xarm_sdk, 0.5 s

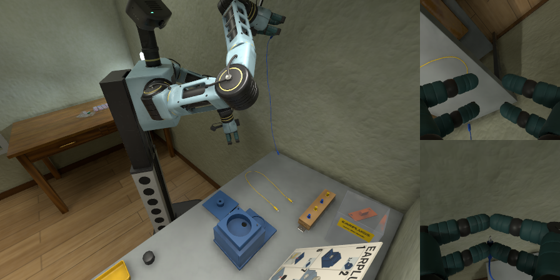R 533 -83 625, 85 31 -42, 34 -94 0, 0, tips 19 -6 109, 19 7 108, -19 7 108, -19 -7 109. L 369 -81 145, 23 -4 -97, 17 99 0, 22, tips 19 19 109, 19 -19 109, -19 -19 109, -19 19 109. Base. Camera 159 -853 697, 9 83 -55, 98 -16 -8
right.set_servo_cartesian([533.0, -83.0, 625.0, -180.0, -65.1, 20.1])
right.set_gripper_position(0)
right.move_thumb(18.6, -6.5, 108.5)
right.move_index(18.6, 6.6, 108.5)
right.move_middle(-18.6, 7.4, 108.5)
right.move_ring(-18.6, -7.4, 108.5)
left.set_servo_cartesian([369.4, -81.5, 144.9, 179.9, 13.6, 170.3])
left.set_gripper_position(167)
left.move_thumb(18.6, 19.0, 109.1)
left.move_index(18.6, -19.1, 109.2)
left.move_middle(-18.6, -19.1, 109.2)
left.move_ring(-18.6, 19.1, 109.2)
base.move(0.0, 0.0, 0.0)

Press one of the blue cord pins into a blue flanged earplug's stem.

right.set_servo_cartesian([533.0, -83.1, 625.0, -180.0, -65.1, 20.2])
right.move_thumb(18.6, -5.5, 108.0)
right.move_index(18.6, 4.8, 107.4)
right.move_middle(-18.6, 5.5, 107.3)
right.move_ring(-18.6, -5.4, 107.3)
left.set_servo_cartesian([369.4, -81.6, 144.9, 179.9, 13.6, 170.3])
left.set_gripper_position(169)
left.move_thumb(18.6, 19.2, 109.2)
left.move_index(18.6, -19.3, 109.3)
left.move_middle(-18.6, -19.3, 109.3)
left.move_ring(-18.6, 19.3, 109.3)
base.move(0.1, 0.0, 0.0)
